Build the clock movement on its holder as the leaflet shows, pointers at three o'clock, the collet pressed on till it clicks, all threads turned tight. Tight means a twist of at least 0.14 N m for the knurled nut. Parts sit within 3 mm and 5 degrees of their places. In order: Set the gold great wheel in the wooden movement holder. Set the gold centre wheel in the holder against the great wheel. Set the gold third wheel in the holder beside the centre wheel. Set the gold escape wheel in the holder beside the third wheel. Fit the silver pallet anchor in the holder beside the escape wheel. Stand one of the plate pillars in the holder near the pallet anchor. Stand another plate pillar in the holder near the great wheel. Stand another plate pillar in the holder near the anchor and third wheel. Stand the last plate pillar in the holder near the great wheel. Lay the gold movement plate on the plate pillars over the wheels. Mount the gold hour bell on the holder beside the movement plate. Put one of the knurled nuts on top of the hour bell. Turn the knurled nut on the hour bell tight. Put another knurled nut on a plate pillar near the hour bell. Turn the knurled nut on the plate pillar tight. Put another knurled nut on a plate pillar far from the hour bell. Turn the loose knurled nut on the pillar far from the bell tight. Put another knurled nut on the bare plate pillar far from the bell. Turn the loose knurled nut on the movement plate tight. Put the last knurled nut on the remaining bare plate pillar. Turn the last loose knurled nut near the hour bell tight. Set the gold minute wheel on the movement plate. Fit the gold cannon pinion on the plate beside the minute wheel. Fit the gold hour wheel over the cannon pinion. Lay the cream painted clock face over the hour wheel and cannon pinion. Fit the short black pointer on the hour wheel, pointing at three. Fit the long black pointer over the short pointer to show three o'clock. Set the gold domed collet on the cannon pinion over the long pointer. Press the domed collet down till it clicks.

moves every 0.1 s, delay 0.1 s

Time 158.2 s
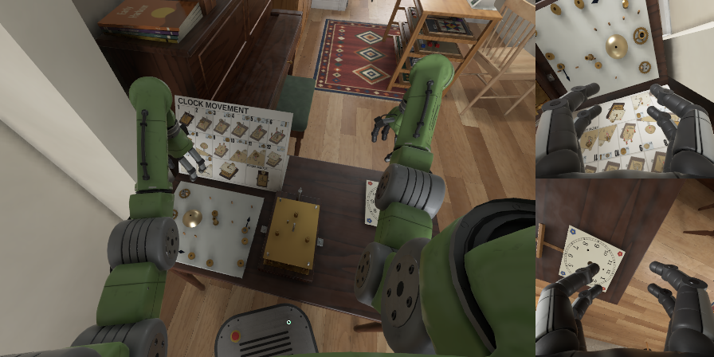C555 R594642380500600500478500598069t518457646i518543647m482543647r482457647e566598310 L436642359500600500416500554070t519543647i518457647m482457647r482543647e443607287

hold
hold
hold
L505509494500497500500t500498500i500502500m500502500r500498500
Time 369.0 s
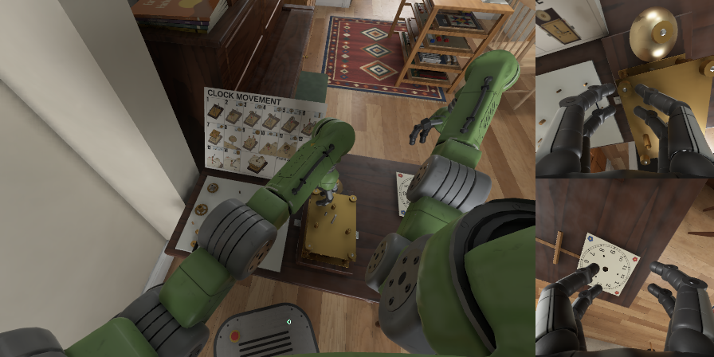C555 R620636370500600500478500598069t518457646i518543647m482543647r482457647e578590307 L535659344500600500588500452025t519520647i518479647m482480647r482521646e487590284

L498500499500504500500t500496500i500505500r500495500
L496500501500524500500t500494498i500509497m500509497r500492498
L494499504500545500500t500483492i500525488m500524488r500477489
L494499506500555500500t500475487i500535480m500532481r500468482
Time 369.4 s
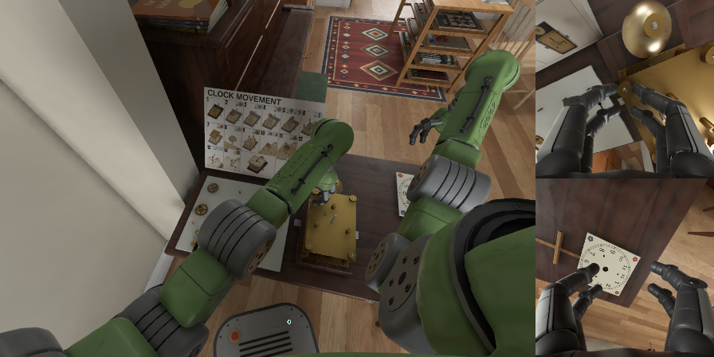C555 R620636370500600500478500598069t518457646i518543647m482543647r482457647e578590307 L534659345500600500574500433017t519516647i518483647m482489645r482513645e486590284

L495499507500557500500t500480490i500529485m500519489r500481489
L497499507500557499500t500483493i500524489m500512494r500487494
L499498507501557499500t500485493i500521490m500510495r500490495
L501498507501557500500t500486494i500520491m500508496r500492496
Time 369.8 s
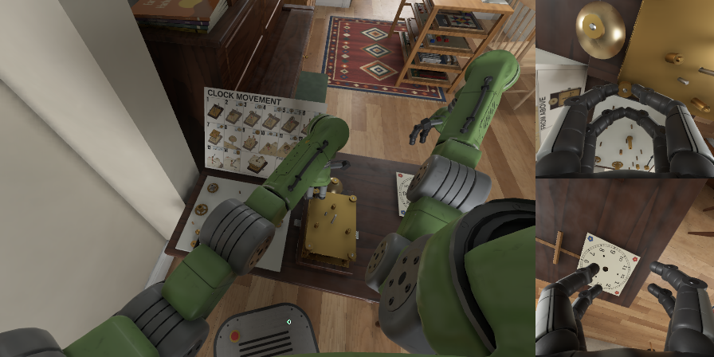C555 R620636370500600500478500598069t518457646i518543647m482543647r482457647e578590307 L532659348500600499498499400015t519515646i518485646m482495642r482506642e486594286

L503499507500557500500t500487495i500518492m500507497r500493497
L504499506500557500500t500488495i500517493m500506497r500494497
L505499505500557499500
L507499503500557499500t499489495i500515494m500505498r500495498
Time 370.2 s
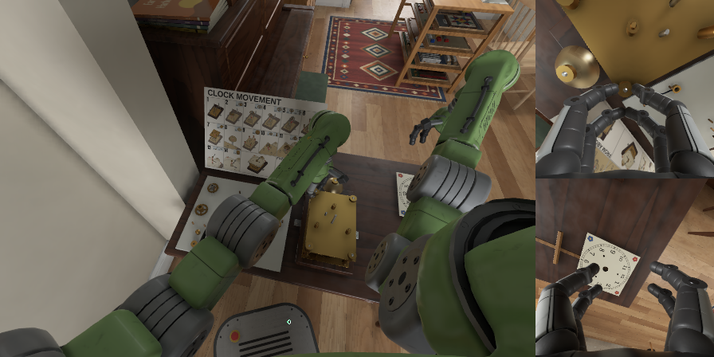C555 R620636370500600500478500598069t518457646i518543647m482543647r482457647e578590307 L534659352500600500424499436015t519516646i518484646m482495642r482507642e488595289

L507499501501557500500m500504498
L508498499501557500500
L508498498500557500500t500488495i500516493m500506497r500494497
L507499496500557500500t500487495i500518493m500507497r500492497
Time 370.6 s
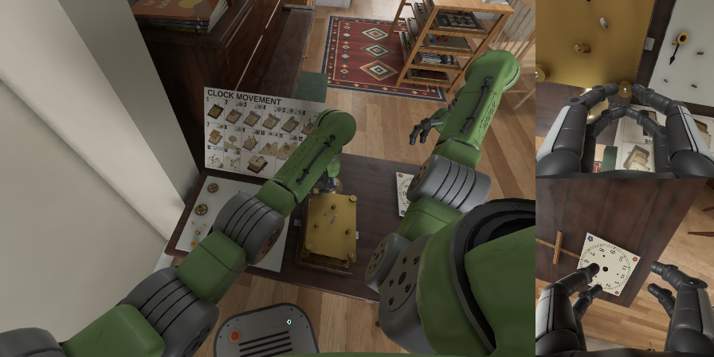C555 R620636370500600500478500598069t518457646i518543647m482543647r482457647e578590307 L537659353500600500401500515015t518516646i518484646m482495642r482507643e490596291

L507499494500557499500t500486494i500519492m500508496r500492496
L505499493500557499500
L504498492500557500500t500487495i500518493m500507497
L502499491501557500500
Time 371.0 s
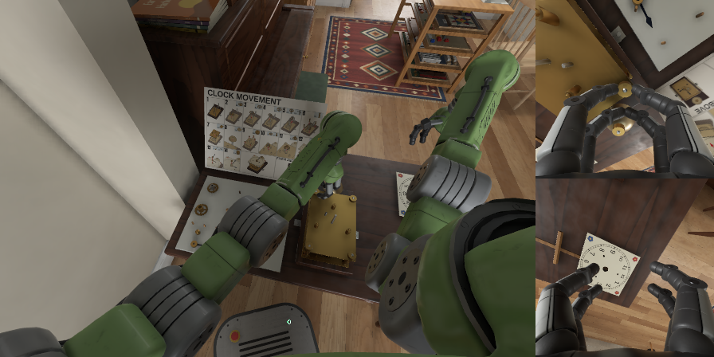C555 R620636370500600500478500598069t518457646i518543647m482543647r482457647e578590307 L540659351500600500446500584015t518515646i518484646m482495642r482507642e492599290

L501499490500557500500
L499499490500557500500t500489496i500517493m500506498r500495498
L497499490500557500500t500490496i500516493m500504498r500496498
L495499490500557500500t500491496i500514494m500503499r500497499
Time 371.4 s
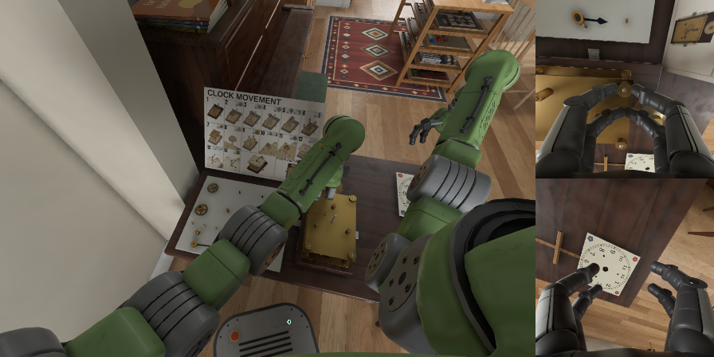C555 R620636370500600500478500598069t518457646i518543647m482543647r482457647e578590307 L541659347500600500529500596015t518515646i518484646m482495643r482507643e492603288

L494499492500557500500t500492496i500512495m500502499r500499499
L493499493500557500500t500492497i500511496m500501500r500499500
L492499495500553500500t500492497i500513495m500502499r500498499
L494499497500534500500t500488496i500518493m500507497r500493497
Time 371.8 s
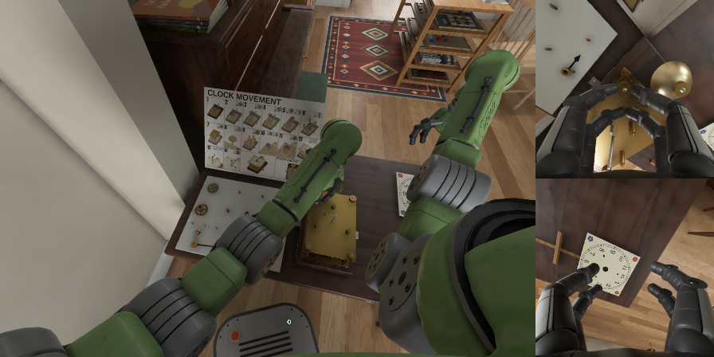C555 R620636370500600500478500598069t518457646i518543647m482543647r482457647e578590307 L539659344500600500591500542016t519516646i518484646m482494643r482508643e490608285

Lt500488495
Lt500487495i500519493m500508497r500492497
Lt500488496i500517494m500505498r500494498
Lt500490496i500515494m500504498r500496498
Lt500493497i500511496m500502499r500497499
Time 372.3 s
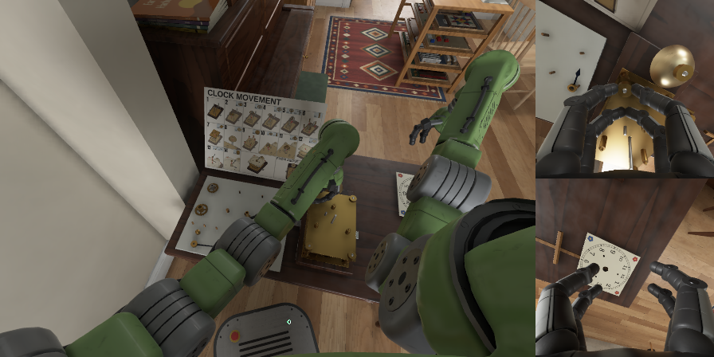C555 R620636370500600500478500598069t518457646i518543647m482543647r482457647e578590307 L538659344500600500597500523016t519515646i518484647m482495643r482507643e489610285

L499498498t500498499i500504499m500501500r500499500
L499497498t500501500i500499500m500500499r500501500
Lm500499500
L500498499500496500500t500501500i500498500m500498500r500502500
L502499500500476500500t500502500i500498500m500498500r500502500
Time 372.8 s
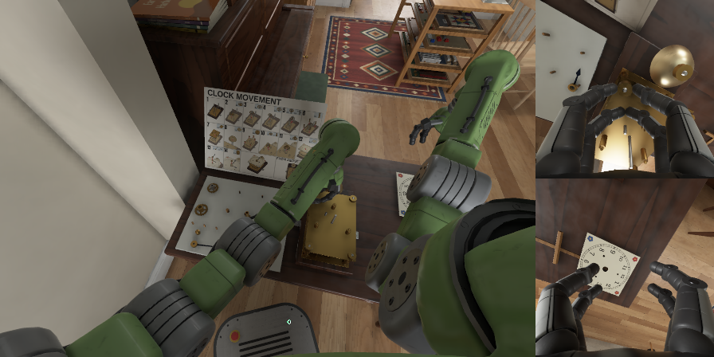C555 R620636370500600500478500598069t518457646i518543647m482543647r482457647e578590307 L538659344500600500597500524019t519517647i518482647m482494643r482509643e489610285

L505499502500454500500t500505500i500495500m500492501r500507501
L506499504500444500500t500504500i500497500m500489503r500509502
L505499505500442500500m500489503r500509503
L503499506500442500500m500492502r500506502
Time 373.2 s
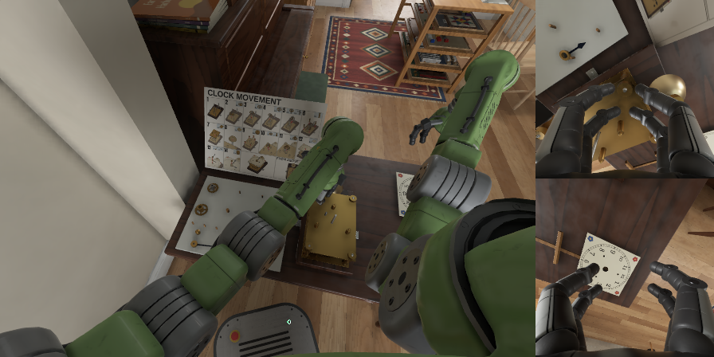C555 R620636370500600500478500598069t518457646i518543647m482543647r482457647e578590307 L540658346500600500561500579028t519522647i518478647m482485645r482516645e491606286

L501499507501442500500r500504501
L499499508501441500500m500497501
L498499507500441500500
L496499506500442500500r500501500
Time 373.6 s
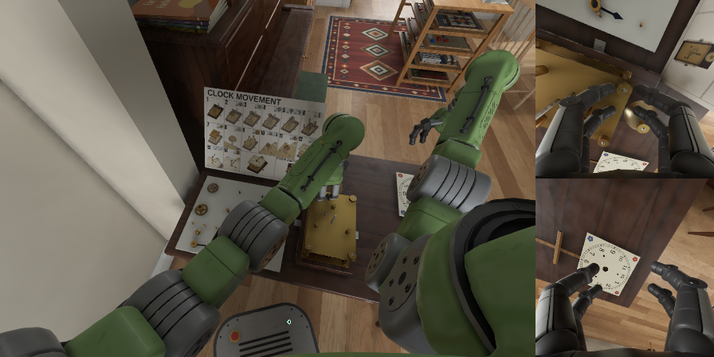C555 R620636370500600500478500598069t518457646i518543647m482543647r482457647e578590307 L541659350500600500478500598028t519522647i518478647m482479646r482521646e492600289

L494499506500442500500e499492505
L493499505501442500500
L492499503501442500500
L490499501500441500500
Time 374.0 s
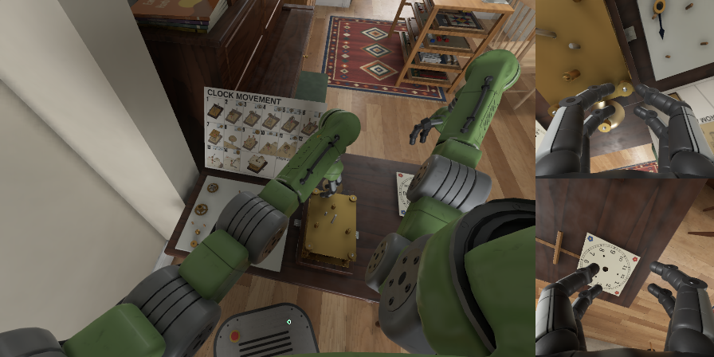C555 R620636370500600500478500598069t518457646i518543647m482543647r482457647e578590307 L539658352500600500411500546028t519522647i518478647m482478647r482522646e492596291

L490499499500441499500
L490499497500442500500
L490499495500442500500
L492499494500442500500
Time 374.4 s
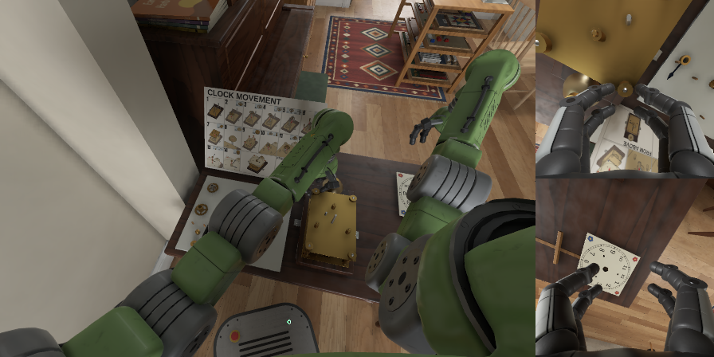C555 R620636370500600500478500598069t518457646i518543647m482543647r482457647e578590307 L535658352500600500408500461028t519522647i518478647m482478647r482522646e489593290

L493499493500442500500
L494499491500441500500
L495499490500441500500
L498500490500442500500
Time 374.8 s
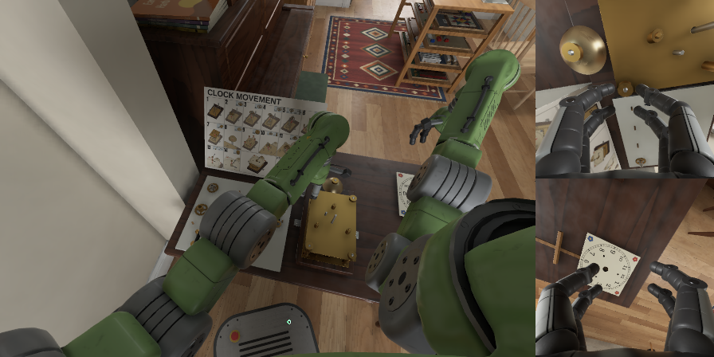C555 R620636370500600500478500598069t518457646i518543647m482543647r482457647e578590307 L533658350500600500471500404028t519522647i518478647m482478647r482522646e487590287

L500500490500442500500
L502499490500442500500
L503499490500442500500
L505499492500441500500
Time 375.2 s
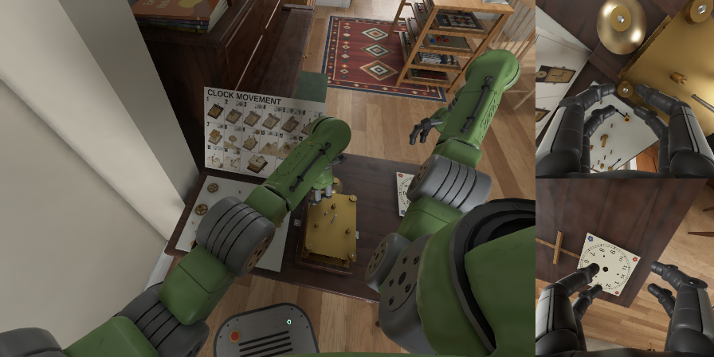C555 R620636370500600500478500598069t518457646i518543647m482543647r482457647e578590307 L533658346500600500554500416028t519522647i518478647m482478647r482522646e486590285

L505500493500445500500
L503499496500466500500
L501499498500488500500
hold
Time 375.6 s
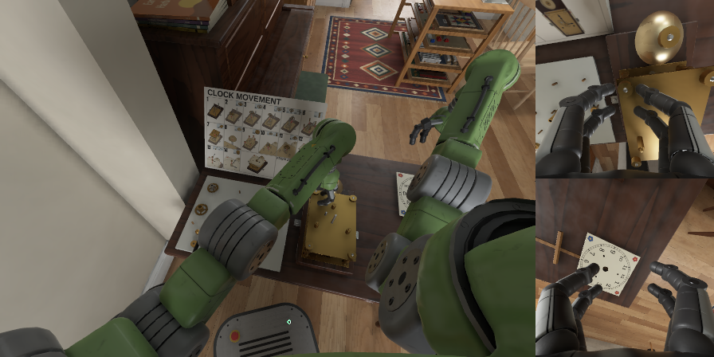C555 R620636370500600500478500598069t518457646i518543647m482543647r482457647e578590307 L535658344500600500593500464028t519522647i518478647m482478647r482522646e487590284

hold
Lt500497500i500504500m500503500r500498500
Lt500495500i500506500m500505500r500495500
Lt500495500i500506500m500506500
Lt500495500i500506500m500506500r500495500
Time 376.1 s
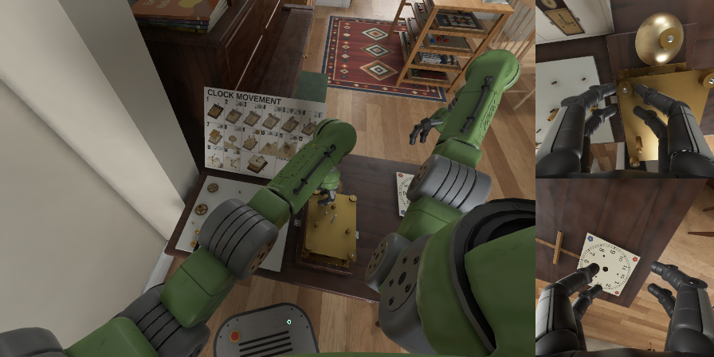C555 R620636370500600500478500598069t518457646i518543647m482543647r482457647e578590307 L535658344500600500594500465022t519519647i518481647m482481647r482520646e487590284

Lt500495500i500501499m500506500r500495500
Lt500500499m500506500r500495500
Lt500500499m500506500r500495500
Lm500506499r500495500
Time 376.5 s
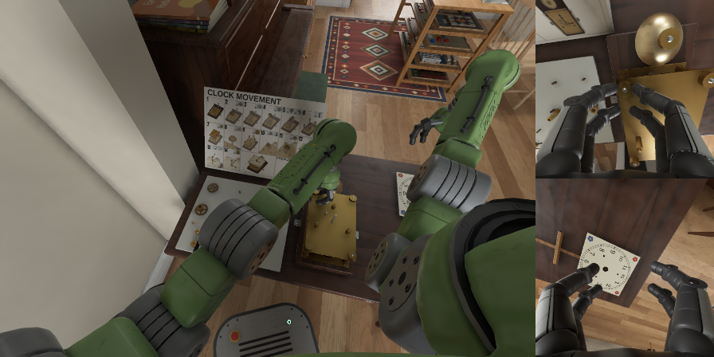C555 R620636370500600500478500598069t518457646i518543647m482543647r482457647e578590307 L535658344500600500594500465018t519516647i518482647m482488647r482514647e487590284

Li500501500m500506500r500495500
Lm500505500r500495500
Lr500495500
Lt500493498i500510497m500509496r500491496
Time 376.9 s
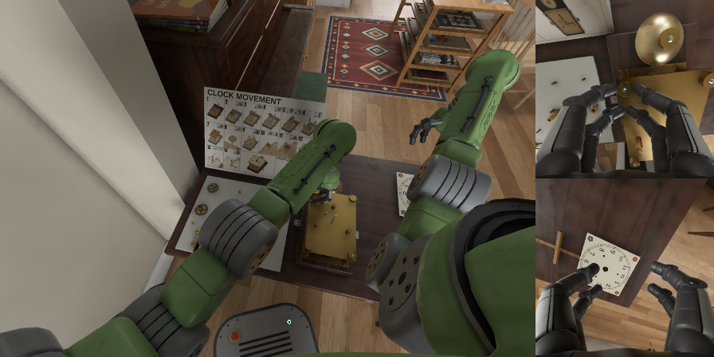C555 R620636370500600500478500598069t518457646i518543647m482543647r482457647e578590307 L535658344500600500594500465019t519517647i518482647m482494647r482509647e487590284

Lt500480491i500529486m500527483r500474484
Lt500469482i500542472m500540467r500461469
L498499499500504500500t500467480i500545468m500543463r500458465
L496499501500524499500t500467480i500545468
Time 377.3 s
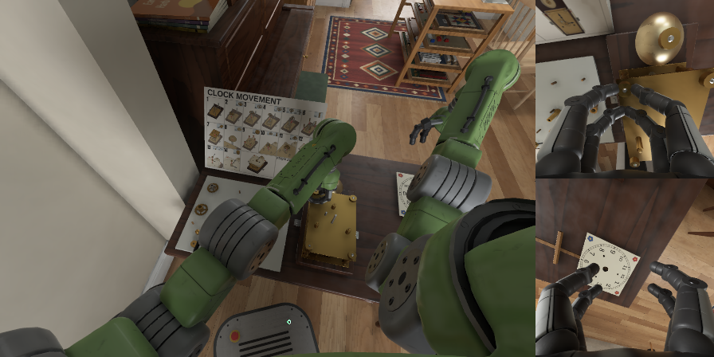C555 R620636370500600500478500598069t518457646i518543647m482543647r482457647e578590307 L535659344500600500593500464014t519514646i518485646m482496646r482505645e487590284

L493498502500545499500
L492498504500556500500
L494499506500558500500
L496498507501558500500
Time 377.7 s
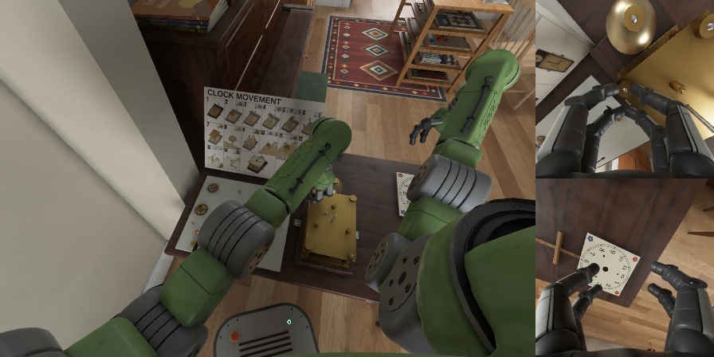C555 R620636370500600500478500598069t518457646i518543647m482543647r482457647e578590307 L533659346500600499551500414013t519514646i518485646m482496646r482505645e486592284

L497498508501558499500
L499499508500558500500
L501498508500558500500
L503498507500558500500
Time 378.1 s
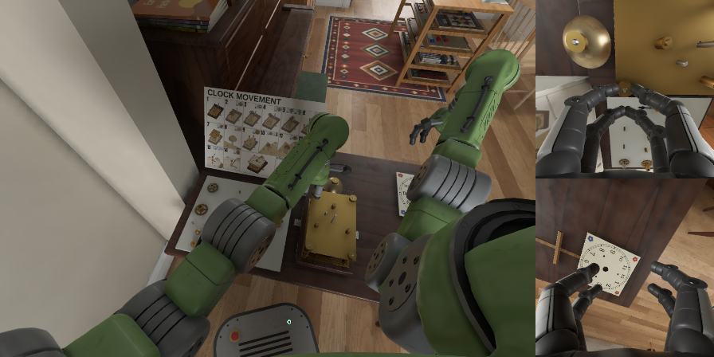C555 R620636370500600500478500598069t518457646i518543647m482543647r482457647e578590307 L533659350499600500467499405013t519514646i518485646m482496646r482505645e486595287

L505499506500558499500
L506498504500558499500
L507498503501558499500
L508498501501558500500
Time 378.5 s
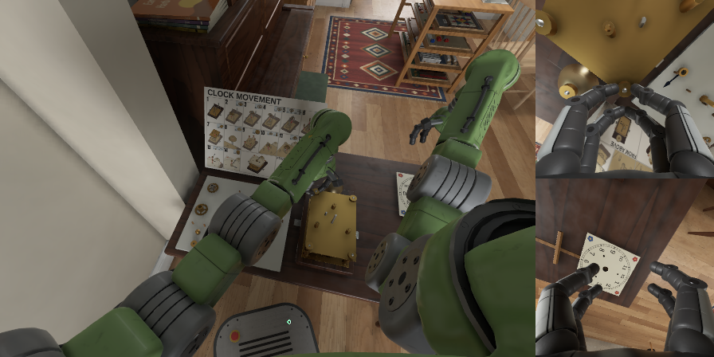C555 R620636370500600500478500598069t518457646i518543647m482543647r482457647e578590307 L535659352500600499407500464013t519514646i518485646m482496646r482505645e489596290

L508498499500558500500
L508499497500558500500
L507498495500554499500
L504498496500534499500
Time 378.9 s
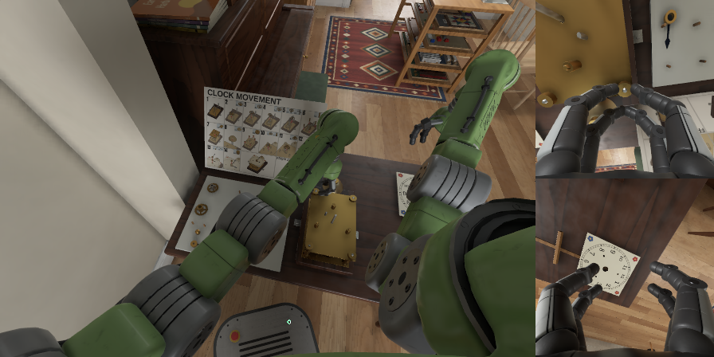C555 R620636370500600500478500598069t518457646i518543647m482543647r482457647e578590307 L539659352499600500412500547013t519514646i518485646m482496646r482505645e491597291

L501498498500513500500
Le502516501
Le501517501
hold
hold
